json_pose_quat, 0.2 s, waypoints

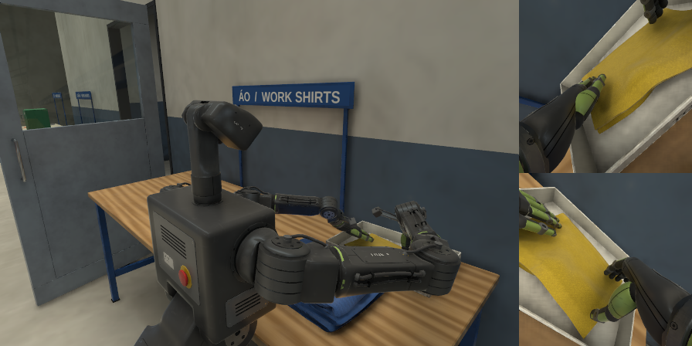R 673 -168 57, 1 0 -100, 99 13 1, 76, tips 15 1 124, 21 93 125, 4 92 126, -13 93 122, -28 94 107. L 657 44 2, 1 -1 -100, -98 19 -1, 30, tips 55 -104 74, 27 -144 97, 4 -153 102, -17 -144 97, -39 -121 88. Base. Camera -301 -581 619, 61 75 -26, 77 -64 -3
{"right": {"position": [0.673, -0.168, 0.057], "rotation": [0.003, 0.660, 0.751, 0.003], "gripper": 0.076, "thumb": [0.015, 0.001, 0.124], "index": [0.021, 0.093, 0.125], "middle": [0.004, 0.092, 0.126], "ring": [-0.013, 0.093, 0.122], "little": [-0.028, 0.094, 0.107]}, "left": {"position": [0.657, 0.044, 0.002], "rotation": [0.000, -0.636, 0.771, -0.008], "gripper": 0.030, "thumb": [0.055, -0.104, 0.074], "index": [0.027, -0.144, 0.097], "middle": [0.004, -0.153, 0.102], "ring": [-0.017, -0.144, 0.097], "little": [-0.039, -0.121, 0.088]}, "base": [0.000, 0.000, 0.000]}

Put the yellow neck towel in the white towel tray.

{"right": {"position": [0.664, -0.174, 0.068], "rotation": [0.001, 0.655, 0.756, 0.002], "thumb": [0.016, 0.001, 0.124], "index": [0.021, 0.092, 0.125], "middle": [0.004, 0.093, 0.126]}, "left": {"position": [0.657, 0.044, 0.001], "rotation": [-0.003, -0.637, 0.771, -0.005], "gripper": 0.028, "thumb": [0.056, -0.104, 0.075], "middle": [0.004, -0.151, 0.106], "ring": [-0.018, -0.145, 0.097], "little": [-0.039, -0.123, 0.085]}}
